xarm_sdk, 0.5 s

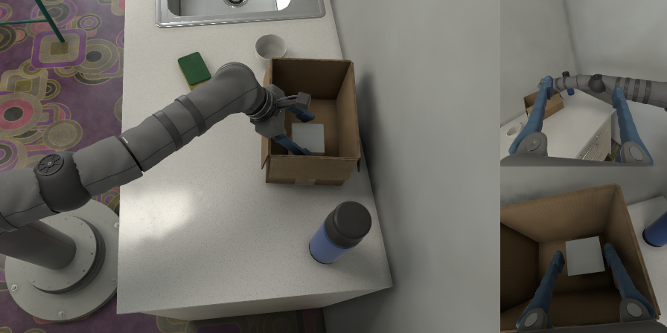R 875 -325 117, 56 -31 -77, -48 -88 0, 86. L 358 -61 446, 42 -91 -7, -87 -38 -32, 124. Camera 565 -630 941, 18 33 -93, 89 -45 1
right.set_servo_cartesian([874.6, -324.8, 116.9, -179.7, -40.0, -29.0])
right.set_gripper_position(587)
left.set_servo_cartesian([358.2, -60.5, 446.4, -102.3, -70.9, -143.6])
left.set_gripper_position(850)

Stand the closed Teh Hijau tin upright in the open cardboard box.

right.set_servo_cartesian([870.6, -322.9, 140.7, -179.7, -40.0, -28.9])
